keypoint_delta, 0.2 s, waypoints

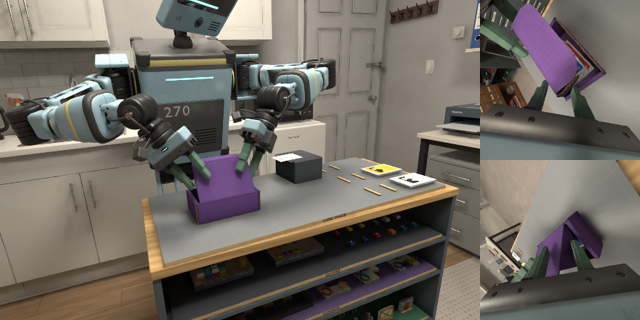R -115 229 644, 56 83 2, -82 55 17, 43. L 2 228 695, -41 82 -40, 46 57 68, 44. Base. Camera 343, -2 28 96, 100 5 0

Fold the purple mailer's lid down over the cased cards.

R487525517511483498525489474 L498525521499488466493484490 B499500500
